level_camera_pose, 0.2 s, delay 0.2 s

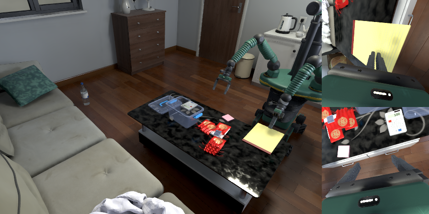R 545 930 1669, -34 89 -31, -68 0 73, 110. L 862 1024 1252, -45 76 -48, 53 65 53, 7. Base. Camera 1238, 0 55 83, 100 0 0
R636732667466589469432500573110 L716756563455576452553565553007 B500500500

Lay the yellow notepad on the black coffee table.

R633735671466589469432500573110 L711756560457579457556561557009
